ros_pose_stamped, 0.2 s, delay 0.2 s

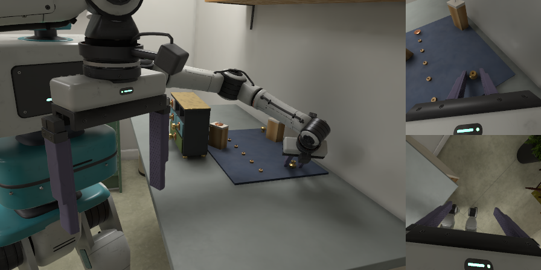R 429 -96 261, 0 0 -100, 0 -100 0, 128. L 372 679 25, -39 57 -72, 82 57 0, 39. Base. Camera 735 -311 497, -58 73 -36, 77 63 6
right_pose: {position: {x: 0.4294, y: -0.0960, z: 0.2608}, orientation: {x: -1.000, y: 0.000, z: -0.001, w: 0.001}}
right_gripper: {position: 0.1280}
left_pose: {position: {x: 0.3719, y: 0.6793, z: 0.0253}, orientation: {x: -0.432, y: -0.820, z: -0.175, w: 0.331}}
left_gripper: {position: 0.0389}
base: {forward: 0.0000, left: 0.0000, turn_left: 0.000}

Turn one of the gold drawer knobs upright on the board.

left_pose: {position: {x: 0.3719, y: 0.6794, z: 0.0255}, orientation: {x: -0.432, y: -0.821, z: -0.175, w: 0.331}}
left_gripper: {position: 0.0119}
